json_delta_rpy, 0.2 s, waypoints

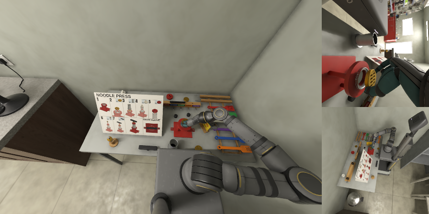R 345 20 125, 50 28 -82, -47 88 1, 28, tips 11 12 104, 13 66 105, 5 38 53. Base. Head 3 54. Camera 12 162 736, 59 3 -81, 5 -100 0

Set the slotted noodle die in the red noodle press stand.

{"arm": {"position": {"x": 0.3, "y": 0.1, "z": -8.2}, "rotation": {"roll": 0.0, "pitch": 0.5, "yaw": 0.0}, "grip": 0.16, "thumb": {"thumb_x": 0.7, "thumb_y": 15.5, "thumb_z": -1.7}, "index": {"index_x": 1.2, "index_y": -14.3, "index_z": -2.6}, "middle": {"middle_x": 0.0, "middle_y": 0.1, "middle_z": 0.0}}, "base": {"forward": 0.0, "left": -0.1, "turn_left": 0.0}, "head": {"pan": -0.1, "tilt": -0.1}}
